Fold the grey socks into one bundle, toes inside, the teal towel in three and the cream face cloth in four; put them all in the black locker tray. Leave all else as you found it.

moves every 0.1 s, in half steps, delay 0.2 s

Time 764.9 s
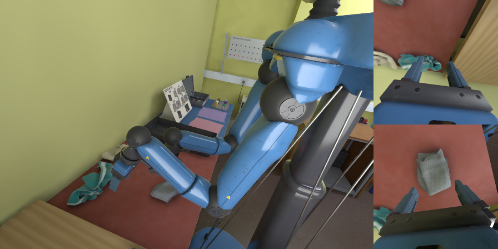C527 R499655410500600500574500433093e570615440 L454634379468594511467500405060e540617354

R503548507500496500500
R503546507500494500500
R503546507500494500500
R501546504500494502500
R501546504
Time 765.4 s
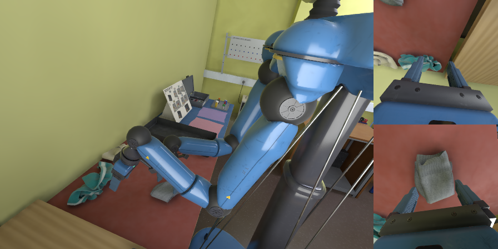C527 R499666411501600500578500437093e572616441 L454634379468594511467500406060e540617354

R503542505500496500500
R503526505
hold
hold
R502506500500500498460
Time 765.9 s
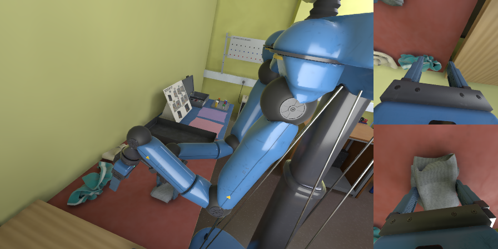C527 R499675412499600500580500440092e574616442 L454634379468594511467500405060e540617354

R502506500500500498460
R502506500498500498460
R504506501498500498460
R504506501498500498490
R504506501498500498490
